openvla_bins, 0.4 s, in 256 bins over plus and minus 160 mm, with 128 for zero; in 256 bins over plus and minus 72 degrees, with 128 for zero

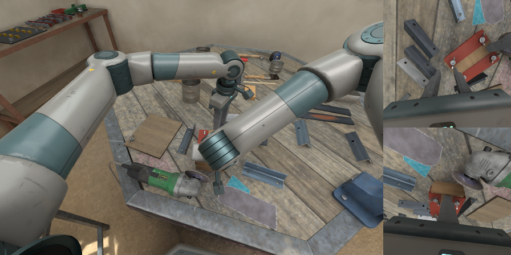R 72 109 610, 6 23 97, -99 -9 8, 0. L 116 -13 700, 0 68 73, -61 58 -54, 40. Base. Head 11 47. Camera 598, 0 -68 -73

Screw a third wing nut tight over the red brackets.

128 128 128 128 128 128 0 156 135 122 128 128 128 79 128 128 128 128 128
